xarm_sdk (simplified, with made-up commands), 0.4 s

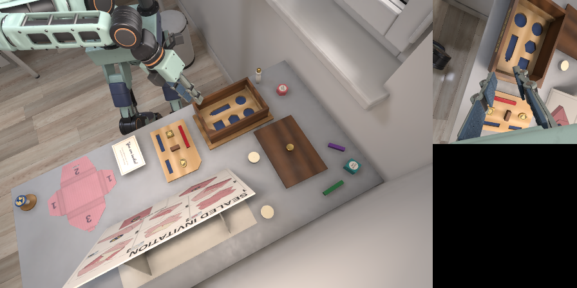R 367 285 121, 8 34 -94, 53 78 33, 36. Base. Camera 810 380 748, -39 -5 -92, 10 99 -9
arm.set_servo_cartesian([367.1, 285.4, 120.6, 160.7, -6.9, 148.6])
arm.set_gripper_position(222)
base.move(0.0, 0.0, 0.0)

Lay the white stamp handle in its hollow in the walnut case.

arm.set_servo_cartesian([336.5, 327.9, 131.2, 159.4, 5.7, 160.4])
